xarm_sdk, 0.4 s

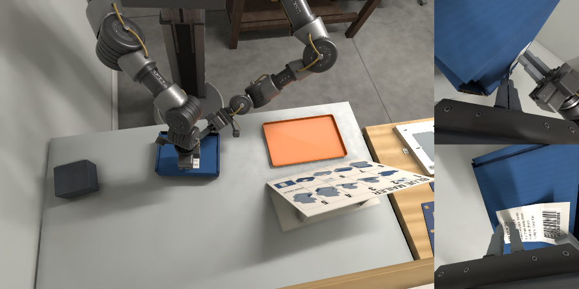R 620 42 90, 14 0 -99, -99 3 -14, 12. L 528 71 99, 53 -78 -32, 50 -2 87, 0. Base. Camera 854 106 910, -35 5 -94, 2 100 4
right.set_servo_cartesian([620.3, 41.6, 90.5, -172.1, 0.0, -91.5])
right.set_gripper_position(96)
left.set_servo_cartesian([527.8, 70.9, 99.3, 110.4, 22.3, 42.4])
left.set_gripper_position(1)
base.move(0.0, 0.0, 0.0)

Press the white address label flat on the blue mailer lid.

right.set_servo_cartesian([620.0, 41.3, 85.7, -172.2, 0.0, -91.5])
right.set_gripper_position(98)
left.set_servo_cartesian([518.7, 86.1, 105.8, 110.4, 22.4, 42.4])
left.set_gripper_position(86)
